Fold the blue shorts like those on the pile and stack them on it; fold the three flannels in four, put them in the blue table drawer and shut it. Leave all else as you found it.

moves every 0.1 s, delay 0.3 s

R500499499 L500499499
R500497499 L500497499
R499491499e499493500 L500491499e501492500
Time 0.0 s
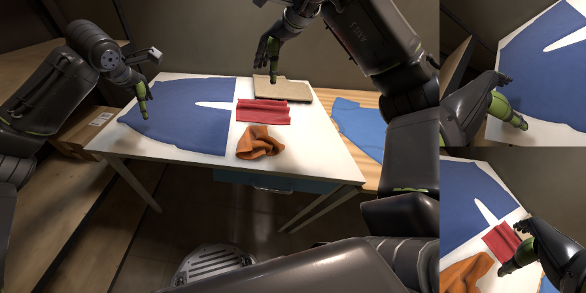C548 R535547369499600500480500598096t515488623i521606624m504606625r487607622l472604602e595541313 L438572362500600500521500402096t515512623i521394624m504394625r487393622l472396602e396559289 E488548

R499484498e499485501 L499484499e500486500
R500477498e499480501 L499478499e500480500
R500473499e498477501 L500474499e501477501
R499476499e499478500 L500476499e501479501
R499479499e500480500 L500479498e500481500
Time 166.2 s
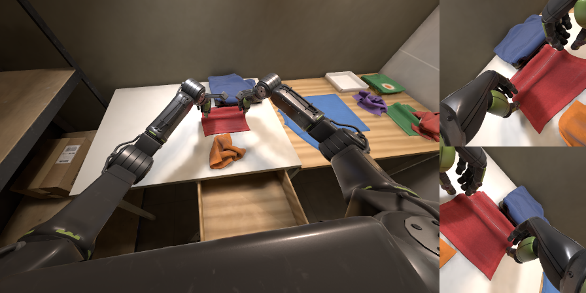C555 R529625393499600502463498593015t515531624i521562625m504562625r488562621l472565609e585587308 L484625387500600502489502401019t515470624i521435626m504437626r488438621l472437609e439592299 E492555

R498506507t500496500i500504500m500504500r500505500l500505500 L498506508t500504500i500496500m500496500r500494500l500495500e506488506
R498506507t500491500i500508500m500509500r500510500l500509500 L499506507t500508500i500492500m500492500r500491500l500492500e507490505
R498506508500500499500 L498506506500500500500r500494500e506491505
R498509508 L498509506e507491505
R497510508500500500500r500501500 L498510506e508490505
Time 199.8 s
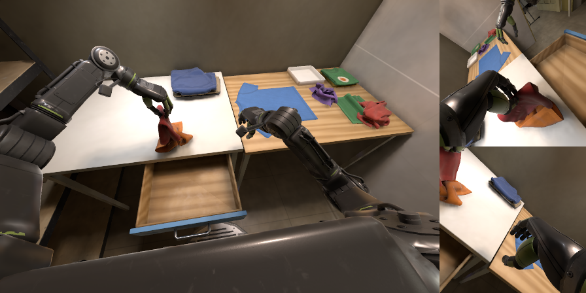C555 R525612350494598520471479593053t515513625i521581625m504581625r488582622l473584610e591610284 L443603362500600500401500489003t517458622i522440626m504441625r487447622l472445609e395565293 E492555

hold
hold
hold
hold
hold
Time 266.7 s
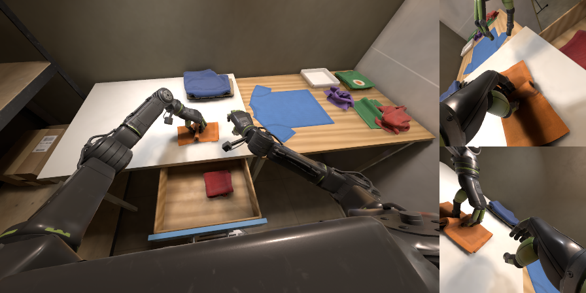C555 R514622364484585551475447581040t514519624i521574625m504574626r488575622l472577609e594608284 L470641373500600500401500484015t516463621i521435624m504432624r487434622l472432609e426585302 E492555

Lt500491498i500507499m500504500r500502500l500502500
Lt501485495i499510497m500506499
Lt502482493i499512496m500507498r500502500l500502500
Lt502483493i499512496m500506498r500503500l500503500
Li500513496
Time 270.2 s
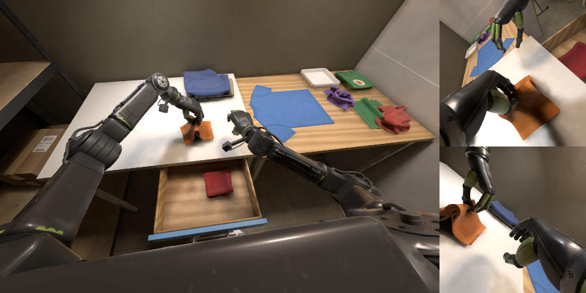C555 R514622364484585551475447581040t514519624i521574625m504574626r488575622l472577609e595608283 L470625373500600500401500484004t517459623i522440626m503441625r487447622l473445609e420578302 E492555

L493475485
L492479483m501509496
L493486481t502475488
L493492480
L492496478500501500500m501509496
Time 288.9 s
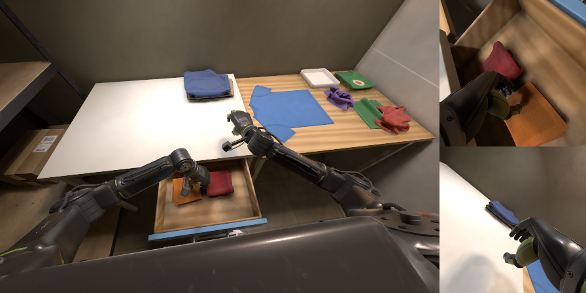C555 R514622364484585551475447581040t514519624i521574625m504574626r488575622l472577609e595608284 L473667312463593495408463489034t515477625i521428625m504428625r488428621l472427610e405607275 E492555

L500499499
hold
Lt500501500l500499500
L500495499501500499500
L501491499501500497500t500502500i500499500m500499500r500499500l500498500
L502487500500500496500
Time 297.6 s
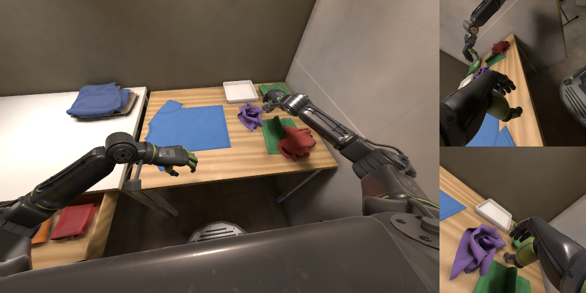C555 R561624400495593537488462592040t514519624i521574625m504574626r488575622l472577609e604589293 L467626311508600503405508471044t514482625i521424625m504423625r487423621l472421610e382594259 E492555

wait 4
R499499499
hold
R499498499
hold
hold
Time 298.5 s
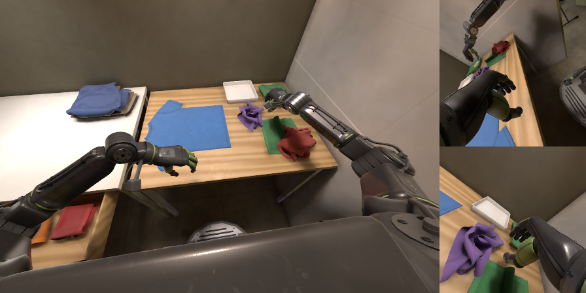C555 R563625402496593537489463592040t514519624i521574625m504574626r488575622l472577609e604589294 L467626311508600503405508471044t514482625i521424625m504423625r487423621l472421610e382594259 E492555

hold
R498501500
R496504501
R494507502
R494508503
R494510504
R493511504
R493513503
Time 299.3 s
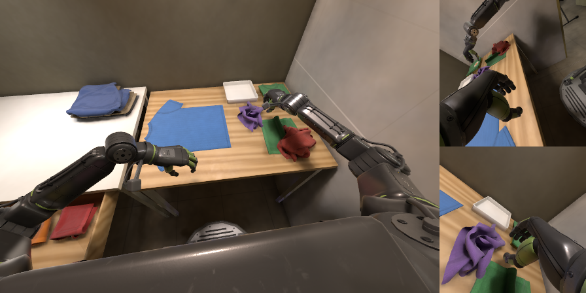C555 R561627403496593537489463592040t514519624i521574625m504574626r488575622l472577609e602590295 L467626311508600503405508471044t514482625i521424625m504423625r487423621l472421610e382594259 E492555

R494514502
R496514502
R496514501
R497514500
R497513500
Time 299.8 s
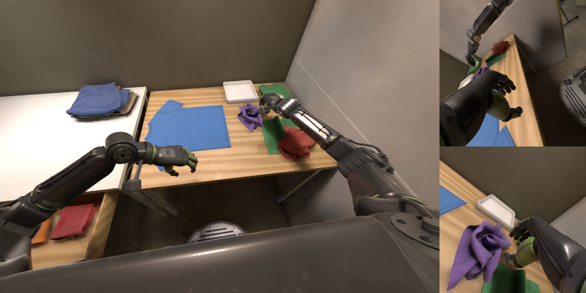C555 R558634405496593537489463592040t514519624i521574625m504574626r488575622l472577609e597593297 L467626311508600503405508471044t514482625i521424625m504423625r487423621l472421610e382594259 E492555

R498512500
R499510500
R499508499
R500506499
hold
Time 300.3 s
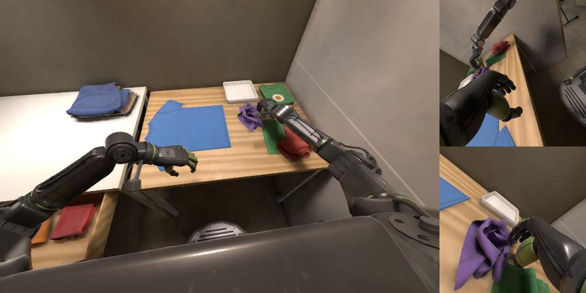C555 R557643406496593537489463592040t514519624i521574625m504574626r488575622l472577609e593597297 L467626311508600503405508471044t514482625i521424625m504423625r487423621l472421610e382594259 E492555

R500500499
hold
hold
R502495499
R504492499
R507489498
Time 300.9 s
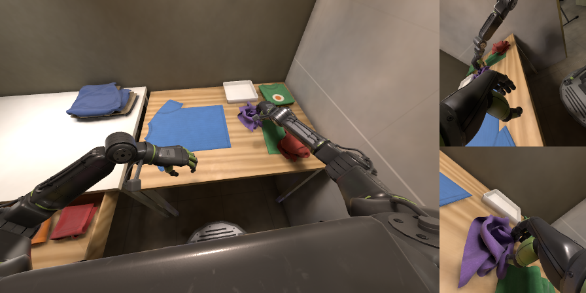C555 R556645406496593537489463592040t514519624i521574625m504574626r488575622l472577609e592598297 L467626311508600503405508471044t514482625i521424625m504423625r487423621l472421610e382594259 E492555

R508488498e510490501
R510490499e510490501
R513494499e508493499
R516497499
R519498499
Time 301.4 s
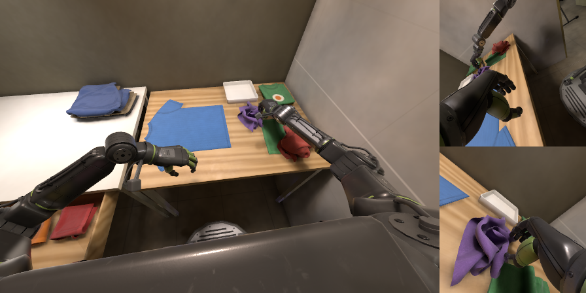C555 R560641406496593537489462592040t514519624i521574625m504574626r488575622l472577609e596595297 L467626311508600503405508471044t514482625i521424625m504423625r487423621l472421610e382594259 E492555

R522499499
R525499500
R524499500
R522500499
R519501499
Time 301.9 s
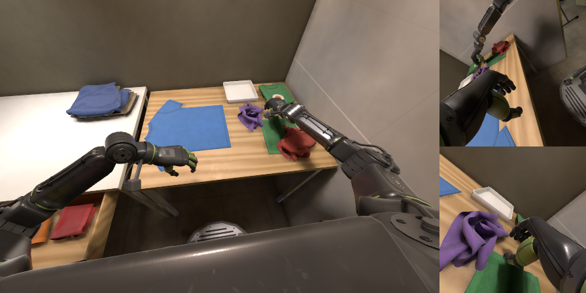C555 R569640406496593537489463592040t514519624i521574625m504574626r488575622l472577609e600592295 L467625311508600503405508471044t514482625i521424625m504423625r487423621l472421610e382594259 E492555

R516501499
R511502499
R508506499
R504509499
R502511498
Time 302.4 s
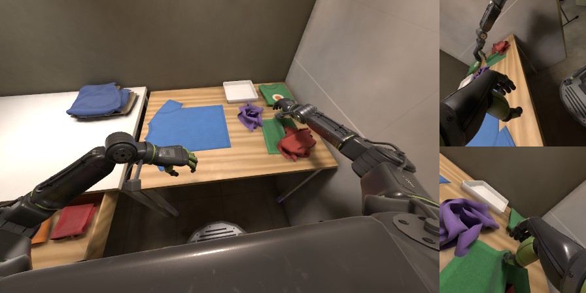C555 R580641406495593537489462592040t514519624i521574625m504574626r488575622l472577609e604588294 L467625311508600503405508471044t514482625i521424625m504423625r487423621l472421610e382594259 E492555

R501512498
R501509498
R500504499
hold
R499498499
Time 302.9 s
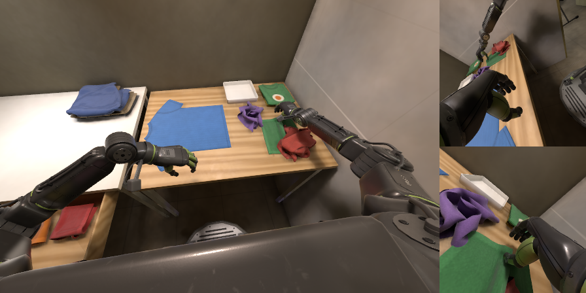C555 R583647406496593537489463592040t514519624i521574625m504574626r488575622l472577609e603589295 L467625311508600503405508471044t514482625i521424625m504423625r487423621l472421610e382594259 E492555

Rt501500500
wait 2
R499496498499500500500
R499492497t500499500i500501500m500501500r500501500l500501500
R499489497499500500500
R498489496498500499500t500498500i500502500m500502500r500502500l500502500
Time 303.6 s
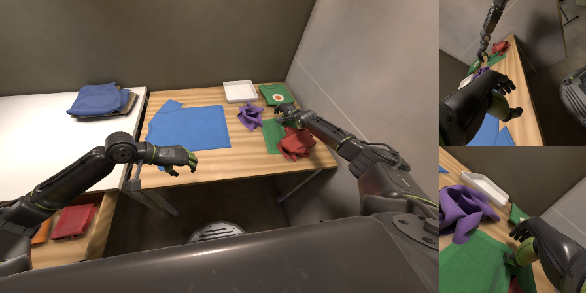C555 R583648406496593537489463592040t515519624i521574625m504574626r488575622l472577609e603589295 L467625311508600503405508471044t514482625i521424625m504423625r487423621l472421610e382594259 E492555

R498489495497500499500i500501500r500501500l500501500
R497491493497500500500t500498500i500502500r500502500l500502500
R496494492497500500500i500501500r500501500l500501500
R496496491496500499500t500498500i500502500m500502500r500502500l500502500
R495497489495500499500
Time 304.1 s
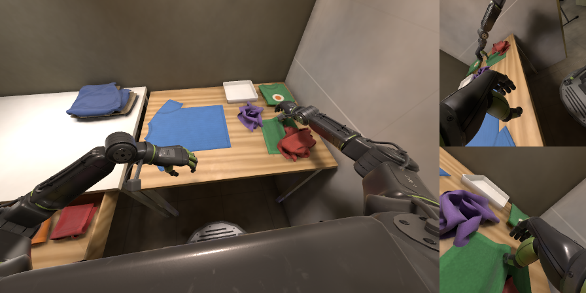C555 R583644404496594534489466593043t515518624i521576625m504576626r488577622l473579609e605587294 L467625311508600503405508471044t514482625i521424625m504423625r487423621l472421610e382594259 E492555

R493497487494500500500t500498500i500502500m500502500r500502500l500502500
R492498485494500500500
R492497484494500499500t500498500i500502500m500502500r500502500l500502500
R492498483494500499500t500498500
R491498482494500499500t500497500i500502500m500502500r500502500l500502500
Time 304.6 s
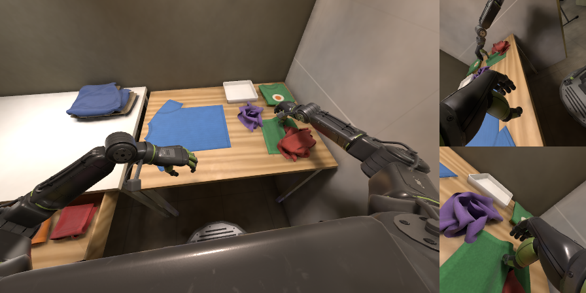C555 R580642399497597526489474596048t515516624i521578625m504579626r487579622l473581609e607585292 L467625311508600503405508471044t514482625i521424625m504423625r487423621l472421610e382594259 E492555

R491498481494500499500t500498500
R492498482494499499500t500498500i500502500m500502500r500502500l500502500
R493499483494499499500
R494499485495500499500t500498500i500502500m500502500r500502500l500501500
R494502484495500500500
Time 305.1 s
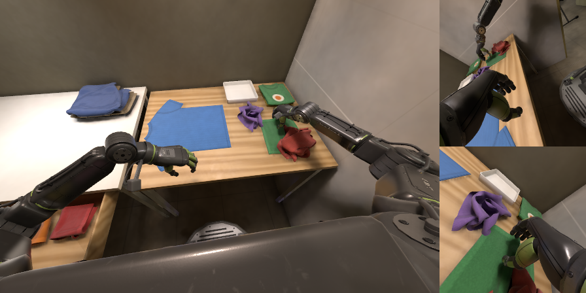C555 R575642388498599514489486598054t515512624i521581625m504581626r487582622l473584609e611583290 L467625311508600503405508471044t514482625i521424625m504423625r487423621l472421610e382594259 E492555

R494506484495500500500t500498500i500502500m500502500r500502500l500501500e502498499
R496508487495500499500e501498500
R498508490496500499500
R498508494
R499509497499500500500
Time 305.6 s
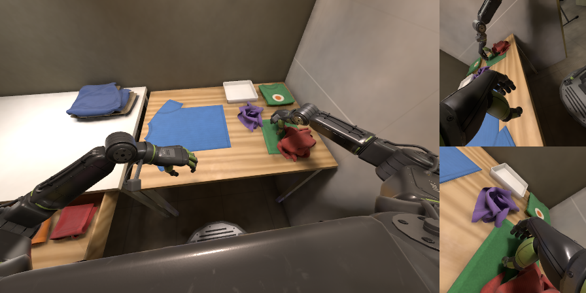C555 R572644380499600504488496599058t515510624i521583625m504583626r487584622l473586609e612582288 L467625311508600503405508471044t514482625i521424625m504423625r487423621l472421610e382594259 E492555

R499509499499500500500
R499508499
R499506499
R500505499
R500503499
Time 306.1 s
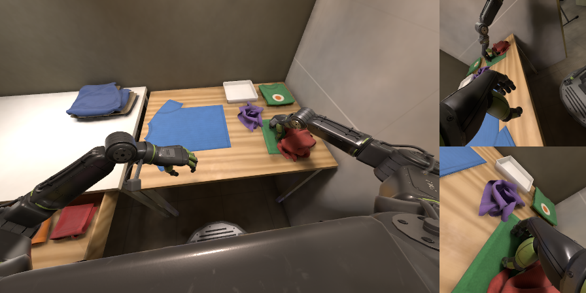C555 R572650378500600500488500599060t515509624i521584625m504584626r487585622l473587609e611584289 L467625311508600503405508471044t514482625i521424625m504423625r487423621l472421610e382594259 E492555

hold
hold
R498501497t501501500
R495501496i499500500
R492501494
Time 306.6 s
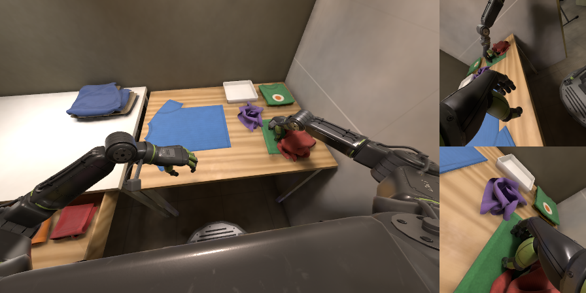C555 R572651378500600500488500599060t514509624i521584625m504584625r487585622l473587609e611584289 L467625311508600503405508471044t514482625i521424625m504423625r487423621l472421610e382594259 E492555

R490501492
R488501491500499500500t501500500
R487501491
R486501491m500500499
R487501491499499500500i501499500
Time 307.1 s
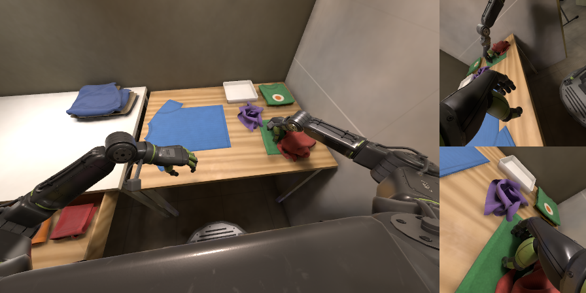C555 R568651376500600501488499599059t515510624i520584625m504585625r487585622l473587609e611585288 L467625311508600503405508471044t514482625i521424625m504423625r487423621l472421610e382594259 E492555

R487501491t501499500m500499500
R488501492
R491500493
R493500494
hold
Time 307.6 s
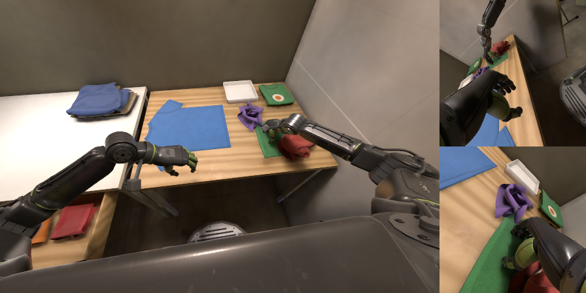C555 R562651373500600500487500599059t515510624i521584625m504584625r487585622l473587609e610586288 L467625311508600503405508471044t514482625i521424625m504423625r487423621l472421610e382594259 E492555

R498501498
hold
hold
R496501496
R493501494
R491500491i500501500
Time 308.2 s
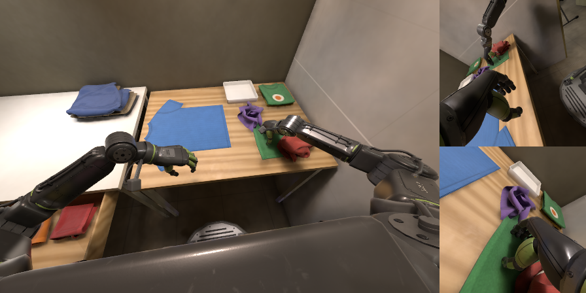C555 R560651371500600500487500599059t515509624i521584625m504584625r487585622l473587609e610587288 L467625311508600503405508471044t514482625i521424625m504423625r487423621l472421610e382594259 E492555

R490500490m501501501
R489501489
R486501488
R485501487500499500500
R484501487t501500501m500499500
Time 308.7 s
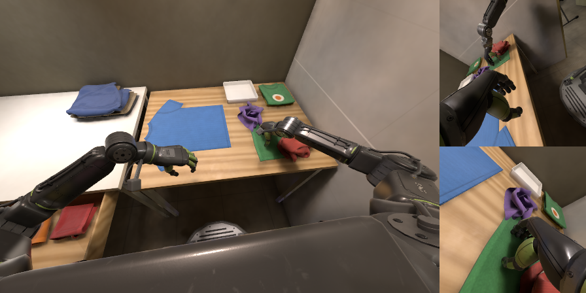C555 R556651368500600500487500599060t515509624i521585625m504585626r487585622l473587609e610588287 L467625311508600503405508471044t514482625i521424625m504423625r487423621l472421610e382594259 E492555

R482501487i500499501e496503502
R481501486
R479501486
R479501487t500501500i500499500m500499500r500495500l500495500
R479501488t501508499i500496499m500497499
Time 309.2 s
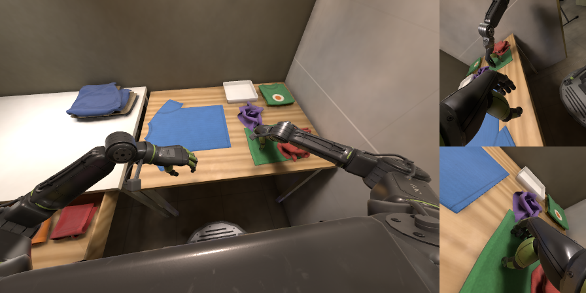C555 R548651362500600501486499599060t515510625i521584626m504585626r487585622l473587609e608590288 L467625311508600503405508471044t514482625i521424625m504423625r487423621l472421610e382594259 E492555

R479501488499499501500t501514498i500493499m500496499
R479500489t501514498i500492499m500494499r500496500l500497500
R479500490t501508499i500493500m500494500r500494500l500494500
R480500491t500502500m500494500r500492500l500493500
R481500491t500499501i500497500m500495501r500493500l500493500
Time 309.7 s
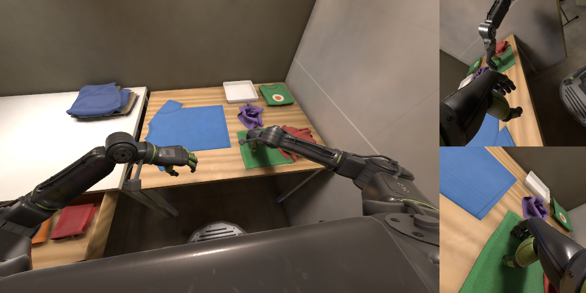C555 R538652357500600500485500599049t515517624i521580625m504582625r487580622l473582609e605594289 L467626311508600503405508471044t514482625i521424625m504423625r487423621l472421610e382594259 E492555

R482500492t500498501r500494500l500495500
R484500493m500498500l500496500
R486500494i500499500m500498500r500497500l500497500e491503506
R487500495r500498500
R490500496l500498500
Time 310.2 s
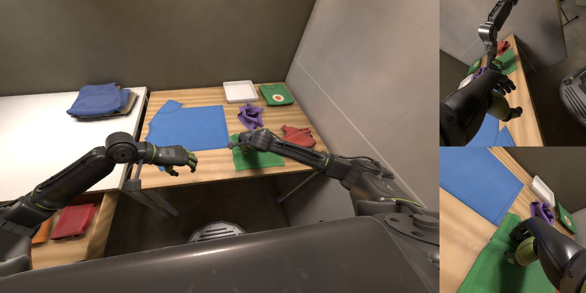C555 R527652353500600500485500599035t515523624i521573625m504573625r487569622l473572609e598599291 L467626311508600503405508471044t514482625i521424625m504423625r487423621l472421610e382594259 E492555

R492500497500499500500m500499500r500499500
R495500497r500499500
hold
R500500499t500499500r500499500
hold
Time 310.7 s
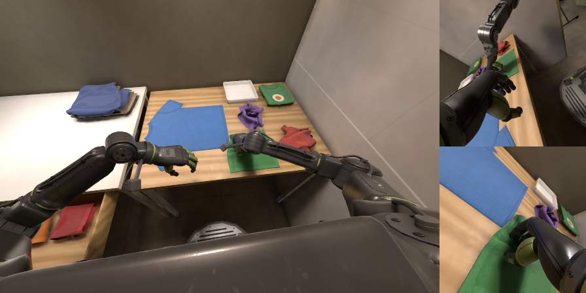C555 R521652351500600500485500599034t515522624i521572625m504571625r487567622l473569609e595600293 L467625311508600503405508471044t514482625i521424625m504423625r487423621l472421610e382594259 E492555

hold
R502500500
R504500500t500498500i500501500m500502500r500503500l499502500
R505500500t500492501i500507501m500508501r500511500l499510500
R505500500t500494500i500506500m500507500l500511500
R506500500t500492500i500508500m500509500r500511500l500512500
R506500500l500506500
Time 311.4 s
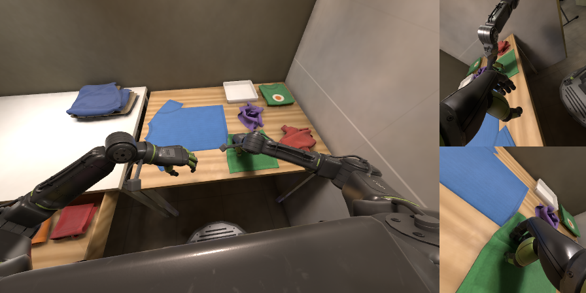C555 R521652351500600500484500599036t515521624i521572625m504572625r487568622l472570610e595600293 L467625311508600503405509471044t514482625i521424625m504423625r487423621l472421610e382594259 E492555

R505500500t500495500i500504500
R504500500m500502501
R503500500
hold
R502500500t500501500r500496500l500497500
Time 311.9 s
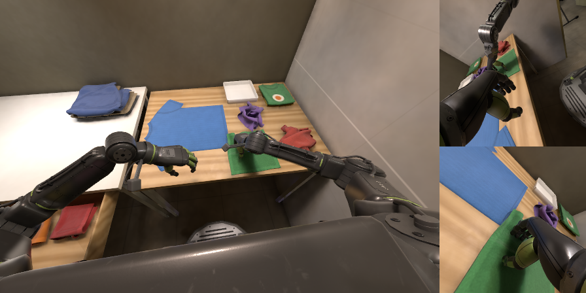C555 R523652351500600500484500599054t515512624i521581625m504581625r487581622l472583610e597599292 L467625311508600503405508471044t514482625i521424625m504423625r487423621l472421610e382594259 E492555

Rt500507500i500497500m500499500r500495500l500495500
Rt500511499i500495500m500498499
R502497500m500497499 L501499500500499500500
R502495500i500497500r500499500l500498500 L501499500500497500500
R501492500t500500501i500499500m500499500r500501500l500500499 L502499500500496500500
R501490499500499500500t500495501i500502500m500500501r500503500l500503500 L502499501500495500500
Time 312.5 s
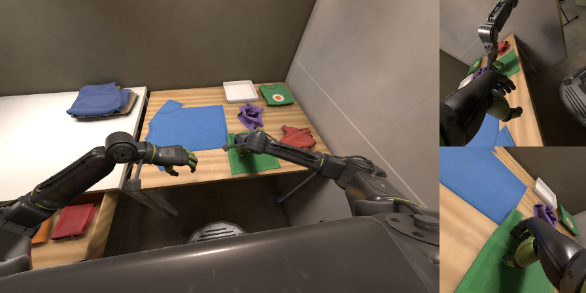C555 R524652351500600500484500599048t515517624i521579625m504581625r487576622l472579610e597599292 L467625311508600503405508471044t514482625i521424625m504423625r487423621l472421610e382594259 E492555

R502489499t500492501i500503500m500501501r500504500l500505500 L504499502500495500500
R503489500500499500500t500494500 L505499503500494500500
R504489500 L506500504500493500500
R505489500500499500500 L507500505500493500500t501501500i500499500r500499500l500499500
R506490500 L508500507501493500500
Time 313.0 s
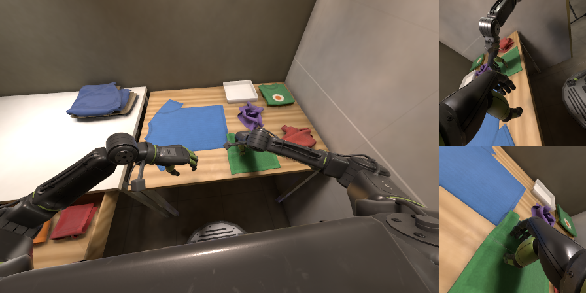C555 R524648351500600500483500599047t515517624i521579625m504579625r487579622l472581609e598598293 L468625312508600503407508464044t514482625i521424625m504423625r487423621l472421610e383595259 E492555

R507491501500498500500t500501500i500499500 L510499508501492500500t500501500
R510492501500497500500 L511500509500491500500
R514493501500497500500 L513500510500491500500t500501500m500499500
R519493502500497500500 L515500512500489501500
R523493504501497500500m500499500r500499500l500499500 L517501514500486501500r500499500
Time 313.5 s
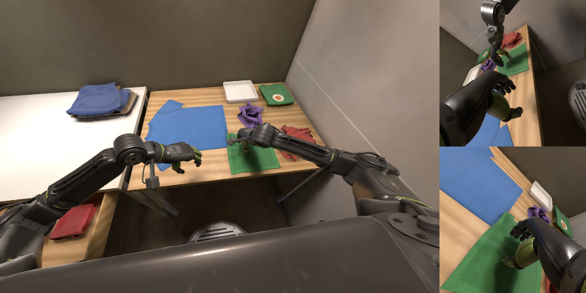C555 R528642352500600500480500598050t515514624i521579625m504580625r487580622l472582609e602594292 L473626316508600504414509450045t515483625i521423625m504423625r487423621l472420610e388599263 E492555

R526494504500497500500 L521502517499483501500
R527496504500497500500t500501500 L524503519499482501500t500501500i500499500m500499500l500499500
R526496505500497500500 L527504521499483501500
R524497504500497500500e515483491 L528506523499483501500
R521498503500497500500 L527506522499482501500
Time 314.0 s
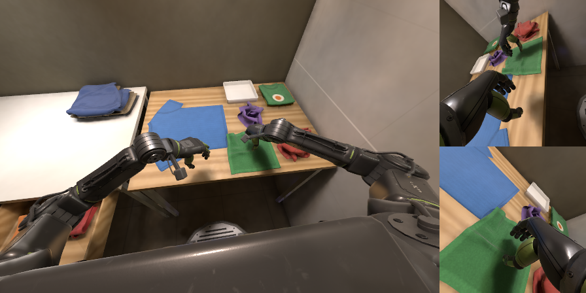C555 R538639353500600500475500597049t515515624i521579625m504579625r487579622l473581609e609588288 L481627323505600504427507431046t515484625i521423625m504423625r487422621l472420610e398605270 E492555

R518499502500498500500 L526506521499483501500
R514499502500498500500 L524506519500486501500
R513498502500498500500 L522506517500488501500
R512498502 L520507516500490501500
R512499501500499500500 L518507514500491500500
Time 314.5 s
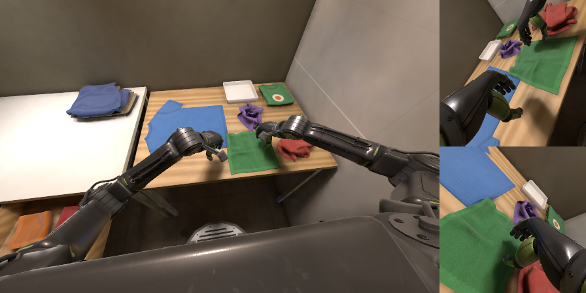C555 R551639356500600500470500595048t515516624i521579625m504579625r487579622l473581609e616581283 L496631336502600502454503411047t515484625i521422625m504422625r487422621l472420610e420611280 E492555

R510500500500498500500 L517507513499491500500
R509500501 L516507513499492500500
R508501501500499500500 L515506512500493500500
R506500500 L513506510500494500500e516493509
R505500499500499500500 L512506508500494500500e510488513
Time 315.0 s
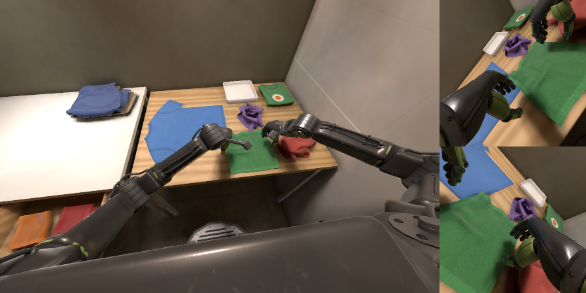C555 R557639357500600500467500594048t515516624i521579625m504579625r487579622l473581609e619577280 L507635345500600501472501404047t515484625i521422625m504422625r487422621l472420610e436611285 E492555

R504500500 L510505507500495500500e508487513
R503500500500499499500 L508503506500496500500e508490509
R502500499 L506503504500496500500e508492506
R501500499 L503501502e505495504
hold
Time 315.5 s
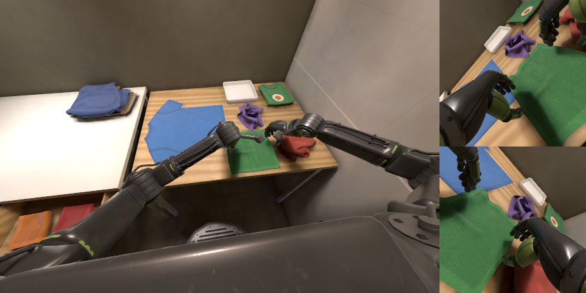C555 R561640358500600500465500594048t515516624i521579625m504579625r487579622l473581609e620576279 L515639351500600500485500401047t515484625i521422625m504422625r487422621l472420610e445605291 E492555

L499499499
hold
R499498499
hold
hold
R499498499
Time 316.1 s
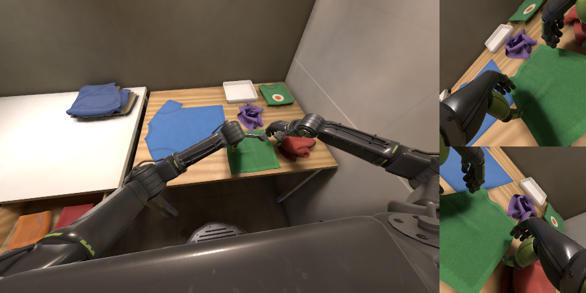C555 R562640358500600500465501594048t515516624i521579625m504579625r487579622l473581609e620576279 L516640352500600500487500401047t515484625i521422625m504422625r487422621l472420610e446604292 E492555

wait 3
R498500500 L498501499
R497502500 L498503499e497497503
R497505500 L498505499e496495504
R497506500 L497506499e496496504
R496507500 L497507499e496497503
R496509500 L497508498e497497502
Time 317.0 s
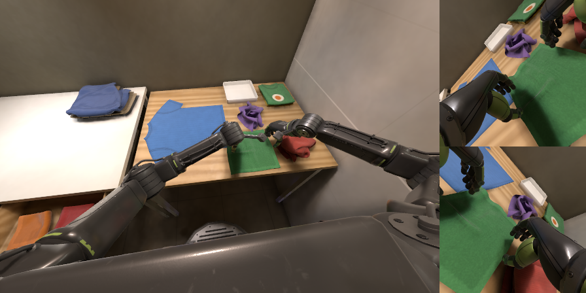C555 R561641358500600500465500594048t515516624i521579625m504579625r487579622l473581609e619576279 L516641352500600500487500401047t515484625i521422625m504422625r487422621l472420610e445604292 E492555

R497509500 L498508499e498497502
R499509500 L499509499e499498502
R499509500 L499510499e500498502
R499508499 L500508499e500497502
R499508498 L499507499e500496503
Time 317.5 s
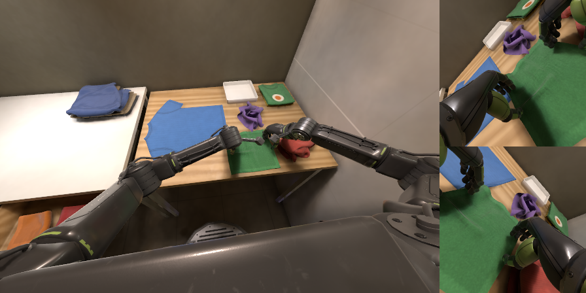C555 R560647359500600499465501594048t515516624i521579625m504579625r487579622l473581609e618580280 L515647352500600500487500401047t515484625i521422625m504422625r487422621l472420610e442602293 E492555

R499507499 L499507499e500497503
R499505499 L499505499e501499501
R500503499 L499503499e502500500
R500502499
R499502499500500500500 L500501499
